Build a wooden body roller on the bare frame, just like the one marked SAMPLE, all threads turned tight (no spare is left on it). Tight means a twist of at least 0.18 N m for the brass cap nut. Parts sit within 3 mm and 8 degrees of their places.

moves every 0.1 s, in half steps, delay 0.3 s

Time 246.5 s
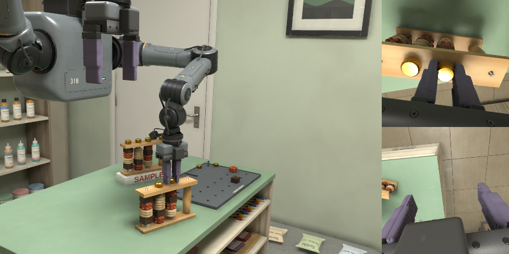C511 R467513418500600500458500409094e399444450 L489604536500600500579500561025e514506598

L500502500500606500500
L500502500500608500500e496468487
L500502500500608500500
L500502500500608500500
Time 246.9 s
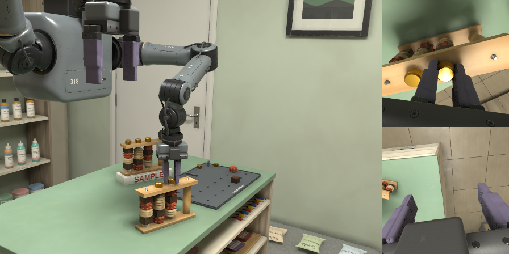C511 R467513418500600500458500409094e400444451 L489604536500600500597500526025e513502597

L500502500500608500500
L500500500500608500500e490470482
L500500500500608500500
L500500500500608500500
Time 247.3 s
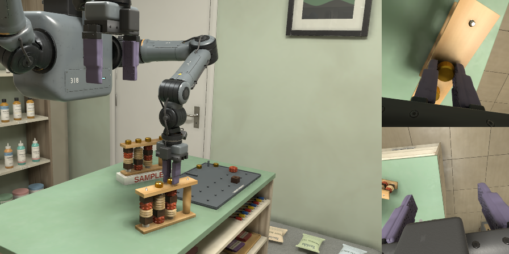C511 R467513418500600500458500409094e399443450 L489604536500600500578500438025e512496594

L500500500500608500500e487470480
L500500500500610500500
L500500500500610500500
L500500500500608500500
